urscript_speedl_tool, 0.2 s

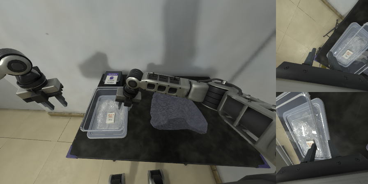R -73 454 298, -29 96 0, 96 29 2, 40. L -344 359 248, 0 100 0, 94 0 35, 40. Base. Head -5 48. Camera 526, 0 74 67, 100 0 0

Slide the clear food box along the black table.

speedl(in_tool([0.000, -0.001, 0.002, 0.00, 0.00, 0.00]), a=5) # right
rq_move(255) # right
speedl(in_tool([0.000, 0.000, 0.000, 0.00, 0.00, 0.00]), a=5) # left
rq_move(161) # left
set_base([0.000, 0.000, 0.00])
set_head([0.00, 0.00])
